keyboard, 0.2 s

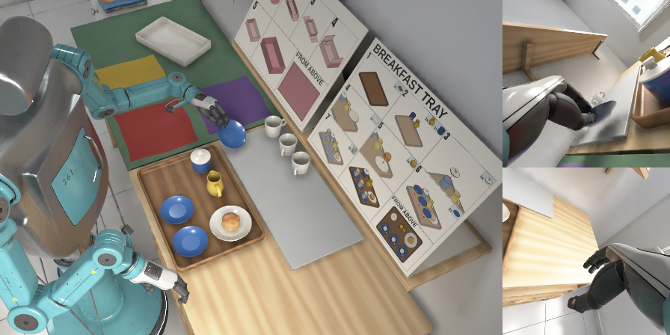R -226 1219 599, 0 100 0, 97 0 -24, 66, tips 15 6 124, 22 87 126, 4 87 126. L -115 1312 1275, 56 73 -39, -60 68 42, 0, tips 15 -39 124, 19 -52 126, 5 -53 125. Base. Camera 1392, -1 77 64, 100 1 0

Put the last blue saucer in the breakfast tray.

L> a5 r2 w4
